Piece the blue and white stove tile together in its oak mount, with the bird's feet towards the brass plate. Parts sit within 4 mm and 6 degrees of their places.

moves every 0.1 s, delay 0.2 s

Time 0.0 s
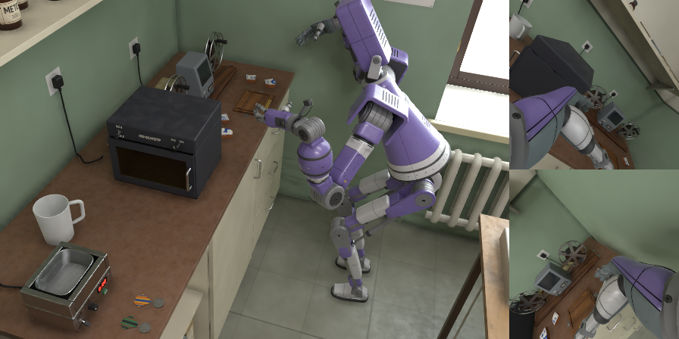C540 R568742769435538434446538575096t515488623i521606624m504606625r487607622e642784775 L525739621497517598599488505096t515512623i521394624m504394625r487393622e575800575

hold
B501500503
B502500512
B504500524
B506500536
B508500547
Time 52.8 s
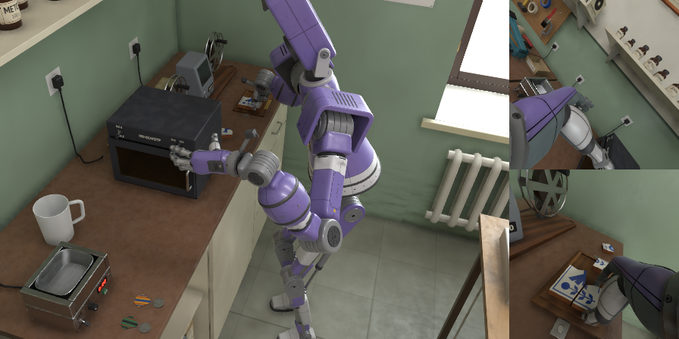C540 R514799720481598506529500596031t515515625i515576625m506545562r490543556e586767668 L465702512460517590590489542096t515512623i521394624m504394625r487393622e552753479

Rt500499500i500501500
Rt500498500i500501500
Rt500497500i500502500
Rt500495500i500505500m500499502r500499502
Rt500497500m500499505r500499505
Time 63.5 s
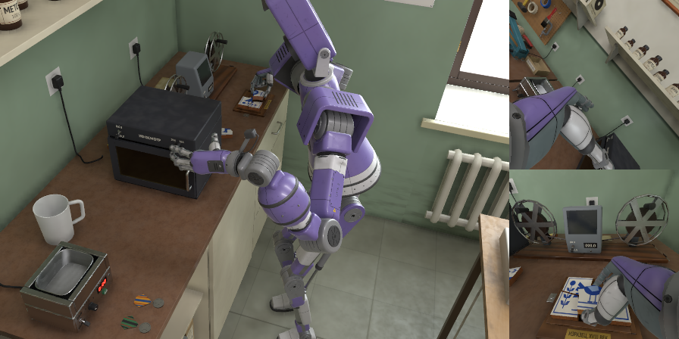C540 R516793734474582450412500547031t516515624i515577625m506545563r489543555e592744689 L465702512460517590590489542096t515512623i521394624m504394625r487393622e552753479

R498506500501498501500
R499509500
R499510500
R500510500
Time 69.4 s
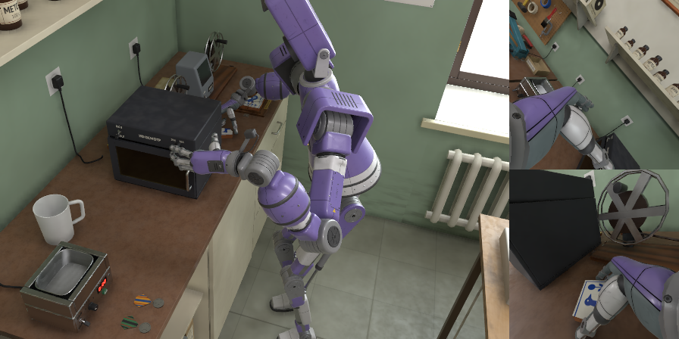C540 R478802671502573432400500497065t515492624i515600625m506544574r490540566e573756691 L465702512460517590590489542096t515512623i521394624m504394625r487393622e552753479

Rt500503500i500496500
Rt500506500i500494500
Ri500495500
Rt500505500i500495500
Rt500505500i500495500
Rt500505500i500498500
Ri500497501
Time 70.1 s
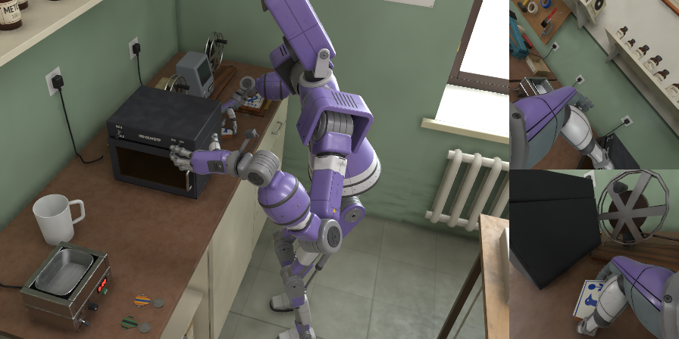C540 R478802670502573432400500497054t515499624i515593625m506544574r490540566e573756691 L465702512460517590590489542096t515512623i521394624m504394625r487393622e552753479

Rt501511501i501489501m500500498r500500498
Rt501517501i501480501m500500497r500500497
Rt501520501i501479500m500500497r500500497
R500498501500501499500m500500497r500500497
R501491503500502499500m500500497r500500497
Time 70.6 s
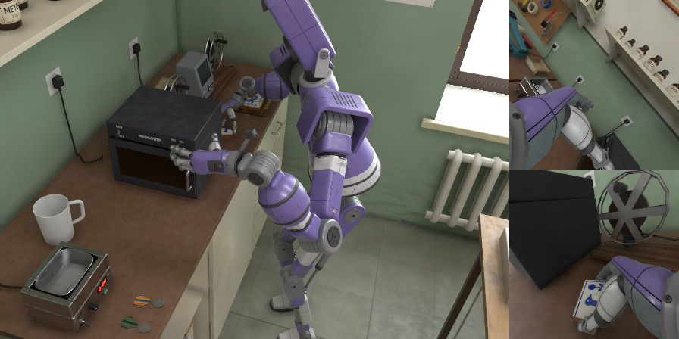C540 R478802670502573432400500497051t515501625i515591626m506544572r490540564e573756691 L465702512460517590590489542096t515512623i521394624m504394625r487393622e552753479

R503483509500503500500t501520500m500500497r500500497
R508480522500508500500m500500497r500501497
R512482535499514500500
R515486544499518500500m500500497r500501497
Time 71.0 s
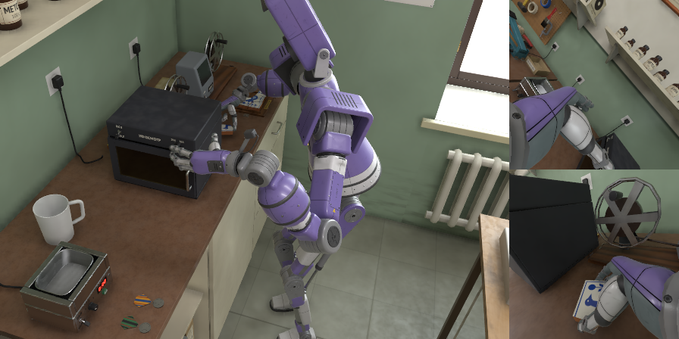C540 R479798673500573432400500501051t515502625i514591626m506544568r490541560e574754692 L465702512460517590590489542096t515512623i521394624m504394625r487393622e552753479

R515489546500519500500
R515491546500520500500m500500497r500501498
R514492544500520500500
R513492543500519500500
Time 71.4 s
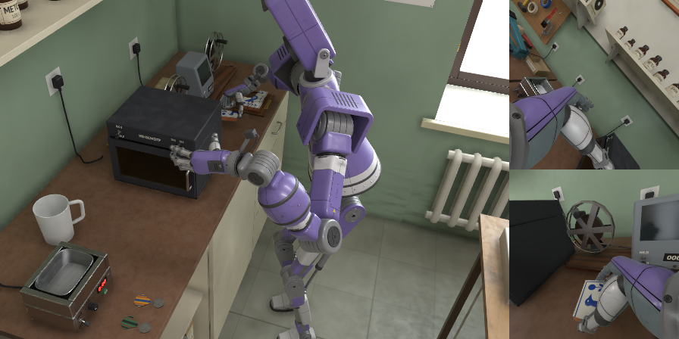C540 R485792691482573434404500527051t515502625i514591626m506544565r490542557e584751690 L465702512460517590590489542096t515512623i521394624m504394625r487393622e552753479

R513492544500520499500m500501499r500501500e512492497
R512493543500520499500e510491499
R511493540500519500500e509492499
R509493538501519500500
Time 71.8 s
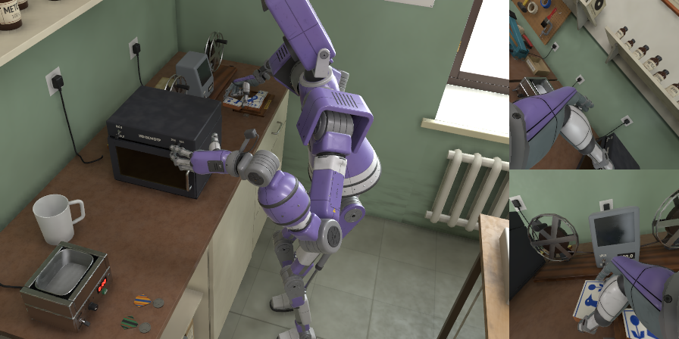C540 R490789710465573442415501553051t515502625i514591626m506544563r490543556e590749687 L465702512460517590590489542096t515512623i521394624m504394625r487393622e552753479

R508492538501520499500
R506491536500520499500
R505492534500520500500
R503491531501520500500
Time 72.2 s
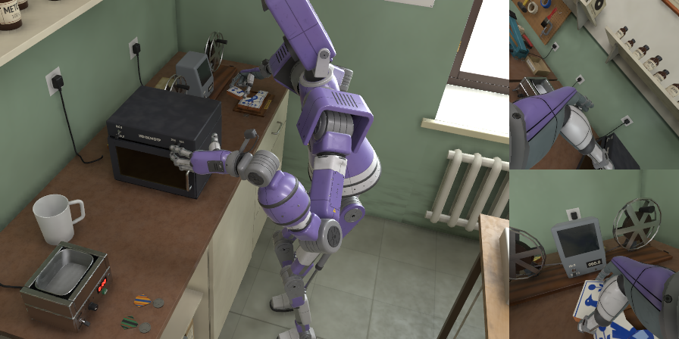C540 R493786727450574454433502574051t515502625i514591626m506545562r490543556e593746687 L465702512460517590590489542096t515512623i521394624m504394625r487393622e552753479

R502492528501519499500
R502493524500519499500
R502494521500520499500
R503496517500520500500
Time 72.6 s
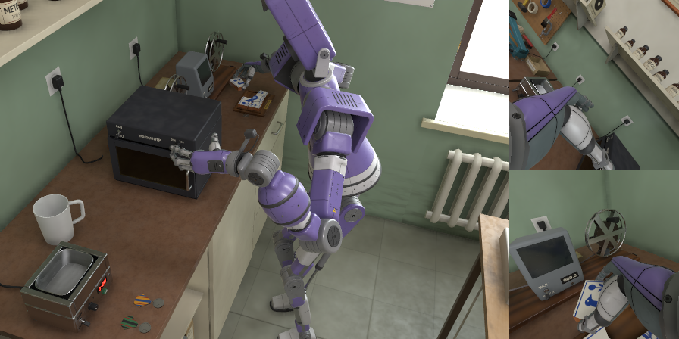C540 R494783740440574470456502590051t515502625i514591626m506545562r490543556e594743688 L465702512460517590590489542096t515512623i521394624m504394625r487393622e552753479

R504498514500520500500
R506502511500520500500
R507504507501520500500
R510507504501519500500
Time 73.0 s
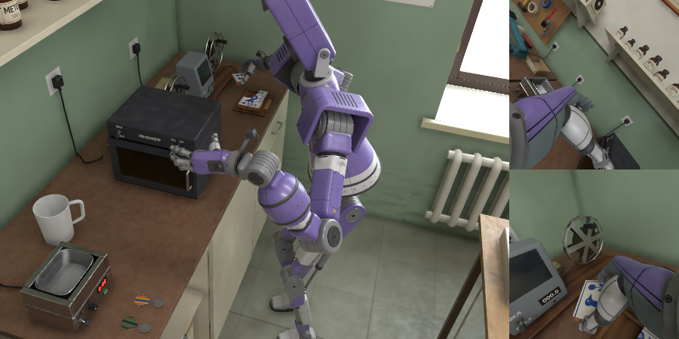C540 R495781748434574488484502599051t515502625i514591626m506545562r490543556e592748686 L465702512460517590590489542096t515512623i521394624m504394625r487393622e552753479

R513510502501520500500
R516514499501520500500
R517516497501519500500
R517516497501517500500
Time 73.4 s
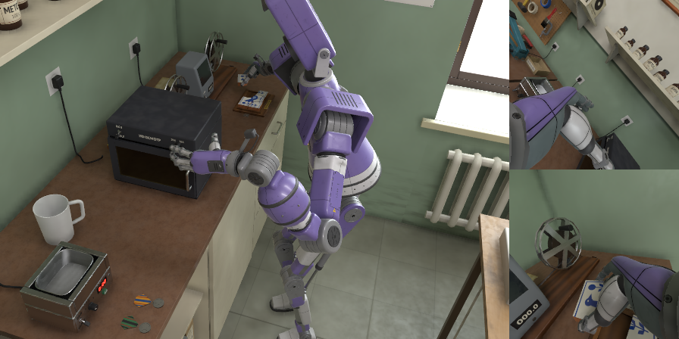C540 R500785750433574508513501599051t515502625i514591626m506545562r490543556e588760677 L465702512460517590590489542096t515512623i521394624m504394625r487393622e552753479

R516515497501514501500
R512511497501510501500
R509508497501507500500
R505504499
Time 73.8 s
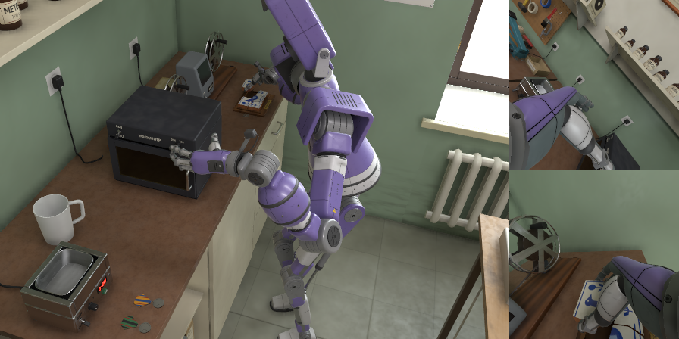C540 R507791749436573523535500594051t515502625i514591626m506545562r490543556e584769665 L465702512460517590590489542096t515512623i521394624m504394625r487393622e552753479

hold
hold
hold
R500503500
R500507500
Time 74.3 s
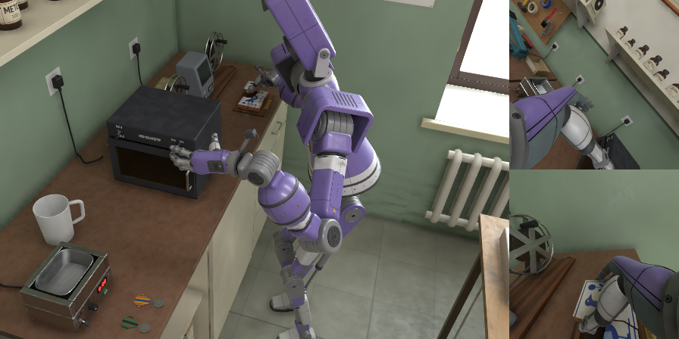C540 R509793749437573527539500592051t515502625i514591626m506545562r490543556e583772661 L465702512460517590590489542096t515512623i521394624m504394625r487393622e552753479

R500510500500500501500
R500509500
R501508500
R501505500
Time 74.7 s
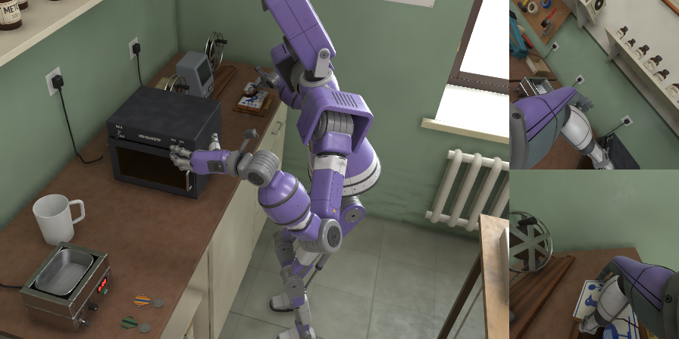C540 R509795749437573527539500592051t515502625i514591626m506545562r490543556e582772660 L465702512460517590590489542096t515512623i521394624m504394625r487393622e552753479

R500504500
R500503500
hold
hold
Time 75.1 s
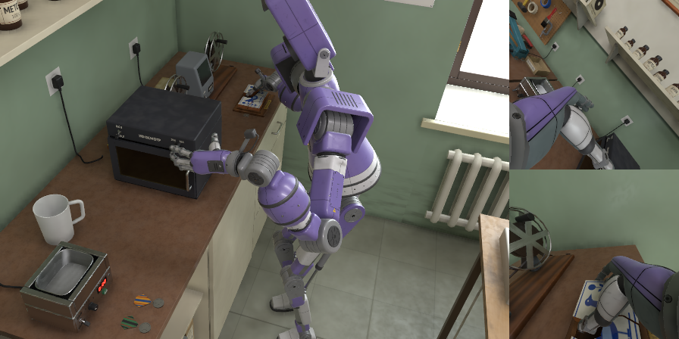C540 R509798749437573527539500592051t515502625i514591626m506545562r490543556e582773659 L465702512460517590590489542096t515512623i521394624m504394625r487393622e552753479

Rt500515500i501485500
Rt500505500i500495500
Rt500499500i500501500
Rt500499500i500501500
Rt500498500i500502500
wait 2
Ri500502500m500499502r500499502
Rt500499500m500499506r500499505
Ri501502500m500500507r500499505
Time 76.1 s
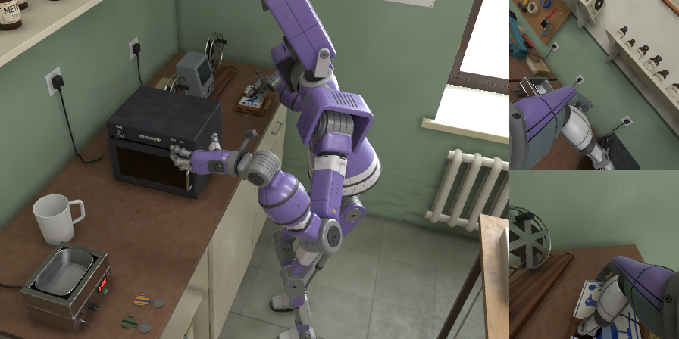C540 R509798749437573527539500592056t515498624i514594625m506545563r490543556e582773659 L465702512460517590590489542096t515512623i521394624m504394625r487393622e552753479

R500499500m500500506r500499505
R500494500t501499500m500500506r500499505e503497504
R500489500i500501500r500498504e504496505
R500488499e503497505
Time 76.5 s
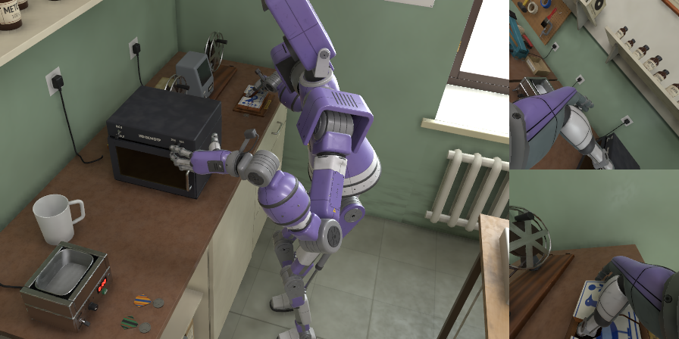C540 R509798749437573527539500592058t515497624i515596625m506544570r490541562e582773659 L465702512460517590590489542096t515512623i521394624m504394625r487393622e552753479

R500490500
R500495500
hold
hold
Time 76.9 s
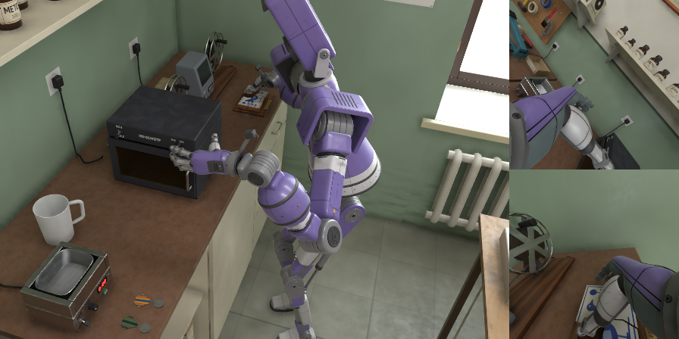C540 R509794749437573527539500592059t515497624i515597625m506544574r490540566e583772661 L465702512460517590590489542096t515512623i521394624m504394625r487393622e552753479

R499500501500503499500t500503500i500497500
R499500502499505499500t500509500i500492500
R498499503499507498500t500512500i500488500
R498499504499509498500t500512500i500489500
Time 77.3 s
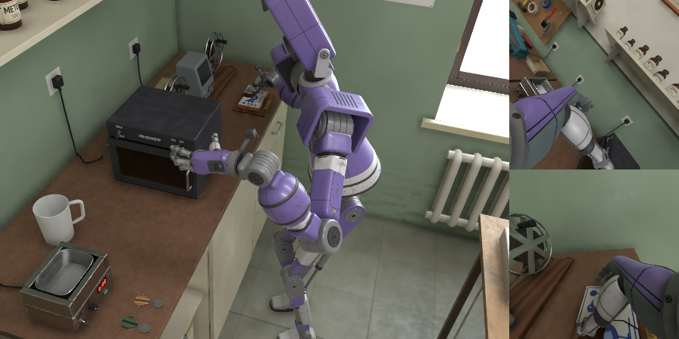C540 R509794749438573528541500591056t515499624i515595626m506544574r490540566e582772661 L465702512460517590590489542096t515512623i521394624m504394625r487393622e552753479

R497500504499510498500t500511500i500489500
R497500505498512497500t500503500i500497500
R497500505498512497500t500508499i501491499m500500498r500501498
R496499506498512497500t500501500i500497500m500500501r500500501
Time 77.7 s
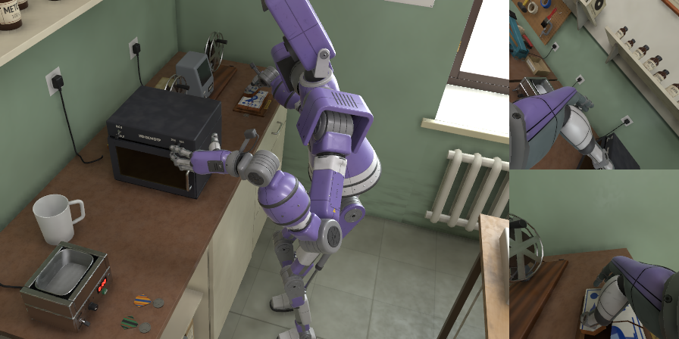C540 R508794751444576534552500585034t515513625i515580626m506544574r490540566e576775661 L465702512460517590590489542096t515512623i521394624m504394625r487393622e552753479

R497500506498512497500t500502500r500500501
R497500505498512497500t500505500i500494500m500500501r500500501
R497500505498512498500t500501500i500501500e479500508
R496499505498511498500i500502500
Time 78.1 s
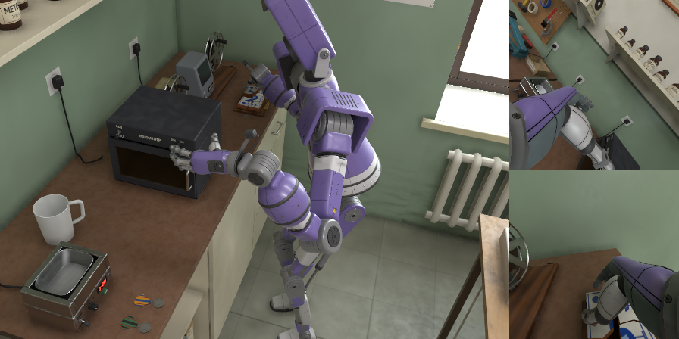C540 R507793754454579541566500575030t515516624i515577625m506544574r490540566e566777664 L465702512460517590590489542096t515512623i521394624m504394625r487393622e552753479

R497500505498510498500
R498502503498508498500i500501500
R499503503499505499500
R499507502500503499500
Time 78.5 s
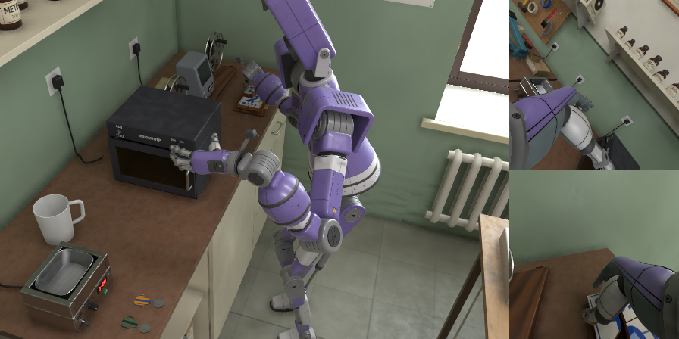C540 R506794756463581545577500564029t515517624i515577625m506544574r490540566e557777667 L465702512460517590590489542096t515512623i521394624m504394625r487393622e552753479

R500510501500502500500
R500510500
R500509500
R500508500
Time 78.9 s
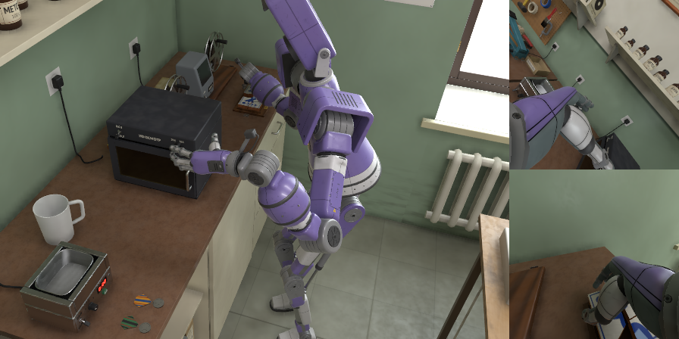C540 R506797757465582546580500560029t515517624i515577625m506544574r490540566e554777667 L465702512460517590590489542096t515512623i521394624m504394625r487393622e552753479

R499505500
hold
hold
R500500500
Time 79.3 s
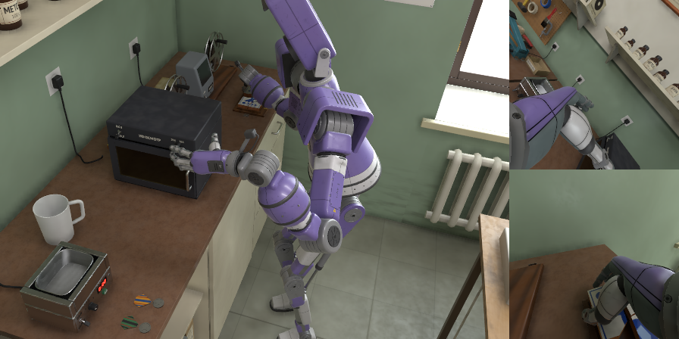C540 R506799757465582546580500560029t515517624i515577625m506544574r490540566e554778666 L465702512460517590590489542096t515512623i521394624m504394625r487393622e552753479

hold
R501500497
R501500495
R501500493
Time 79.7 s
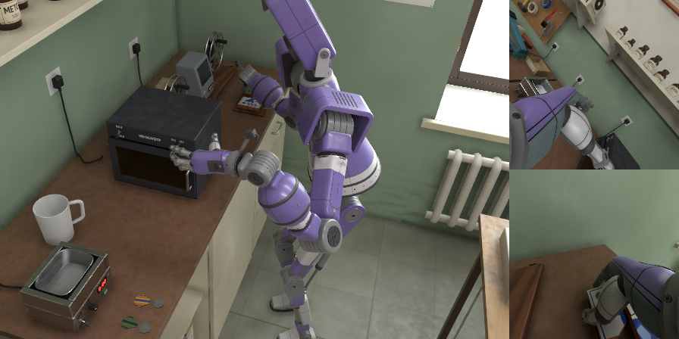C540 R506799756465582546580500560029t515517624i515577625m506544574r490540566e554778666 L465702512460517590590489542096t515512623i521394624m504394625r487393622e552753479

R501500493
R501500493
R500500493t499500500
R500500493
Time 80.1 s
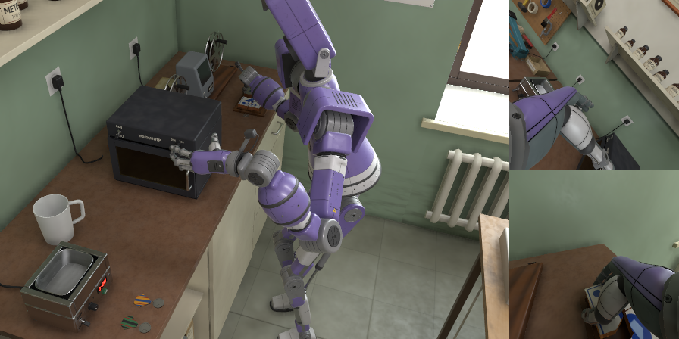C540 R506799754465582546580500560029t516517624i515578625m506544574r490540566e555778664 L465702512460517590590489542096t515512623i521394624m504394625r487393622e552753479

R500500493
R500500494e504500499
R500500496i499499500
R500500497
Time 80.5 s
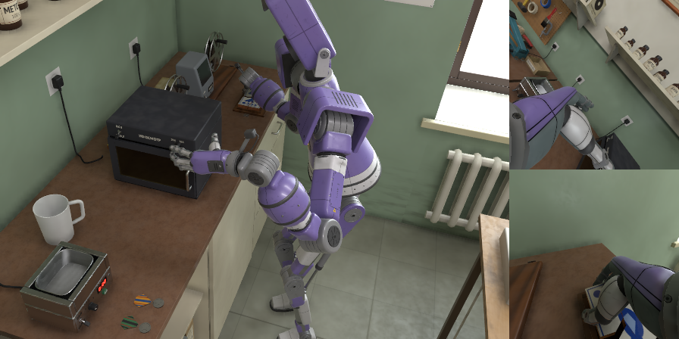C540 R506799751465582546580500560029t515517624i515578625m506544574r490540566e555779662 L465702512460517590590489542096t515512623i521394624m504394625r487393622e552753479

R500500497
hold
R500500499
hold
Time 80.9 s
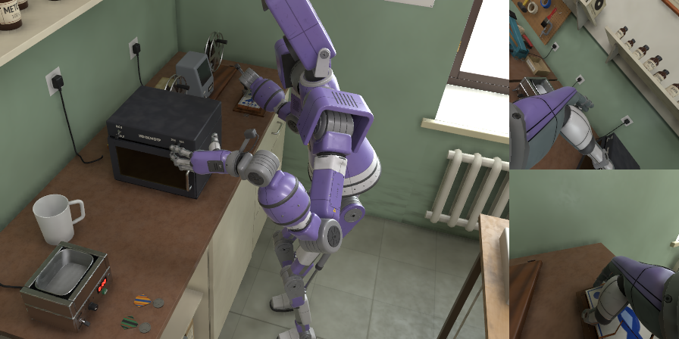C540 R506799750465582546580500560029t515517624i514577625m506544574r490540566e556779662 L465702512460517590590489542096t515512623i521394624m504394625r487393622e552753479

Ri501500500
R500499501t500497500i501502500
R498493503t500492500i500508500
R497485506t500487500i500512500
R500476508
R506470510501500501500
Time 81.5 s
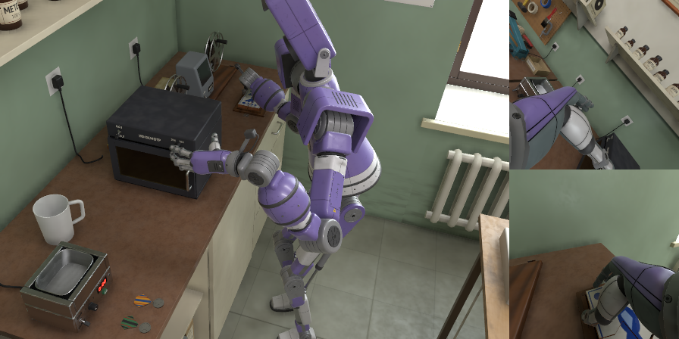C540 R506798750465582546580500560034t515514624i515580626m506544574r490540566e556779662 L465702512460517590590489542096t515512623i521394624m504394625r487393622e552753479

R519472517504500503500
R532477525506500504500e522494508
R539482530507500505500e527494507
R541483532508500506500e526493505
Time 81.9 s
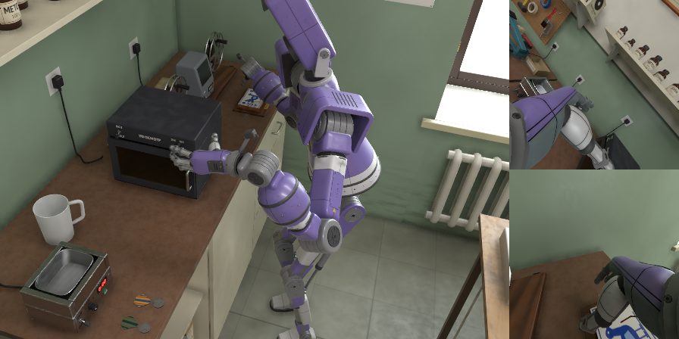C540 R509787755464580548580500560049t515503624i515589626m506544574r490540566e556777666 L465702512460517590590489542096t515512623i521394624m504394625r487393622e552753479

R542485532508500506500e524493503
R542484532508500506500e523492504
R541485532508500506500e521491505
R540485532508500505500e519490506
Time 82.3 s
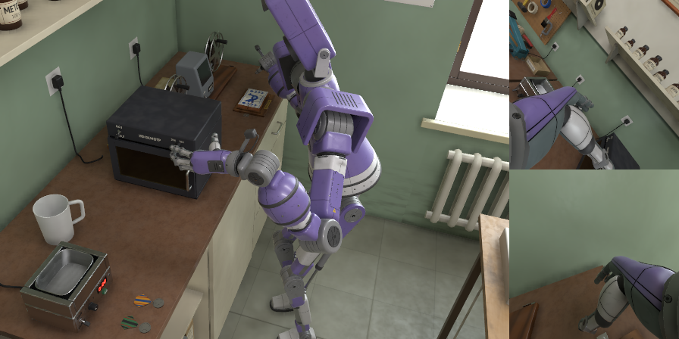C540 R526780768458571556580500561049t515503624i515589626m506544574r490540566e567775669 L465702512460517590590489542096t515512623i521394624m504394625r487393622e552753479

R536486527507500505500e515491506
R530489522505501504500e512492506
R522492517504501503500
R514495512503500502500
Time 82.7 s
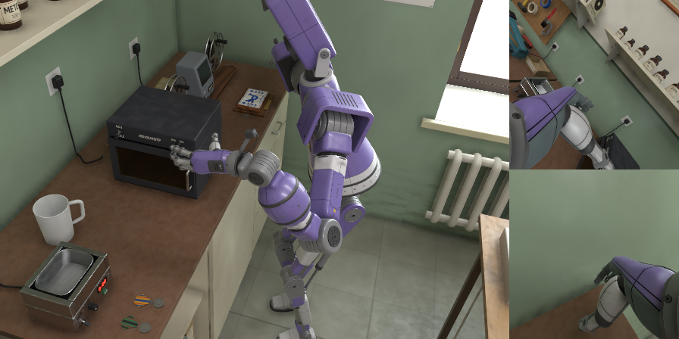C540 R542773781452562562579500561049t515503624i515589626m506544574r490540566e575771671 L465702512460517590590489542096t515512623i521394624m504394625r487393622e552753479

R507498505502500501500
R503499501
hold
hold
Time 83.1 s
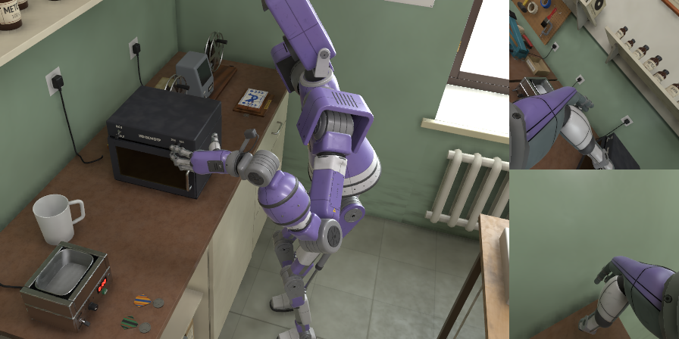C540 R549771786450557565579500561049t515503624i515589626m506544574r490540566e578769673 L465702512460517590590489542096t515512623i521394624m504394625r487393622e552753479

hold
hold
hold
hold
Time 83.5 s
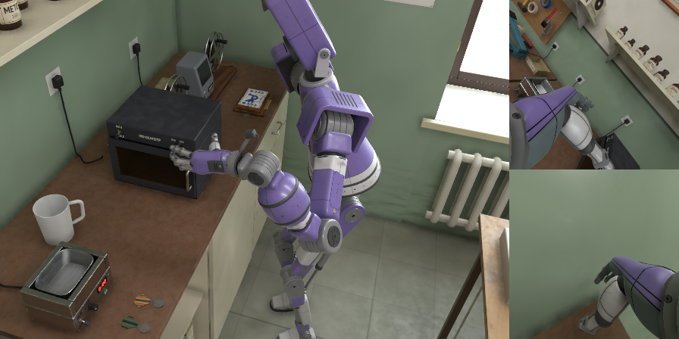C540 R549770786450557565580500560049t515503624i515589626m506544574r490540566e577769673 L465702512460517590590489542096t515512623i521394624m504394625r487393622e552753479

hold
hold
hold
hold
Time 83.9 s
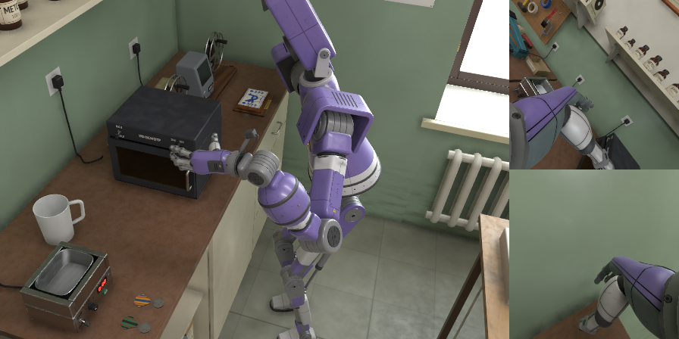C540 R549770786450557565580500560049t515503624i515589626m506544574r490540566e577769673 L465702512460517590590489542096t515512623i521394624m504394625r487393622e552753479

done
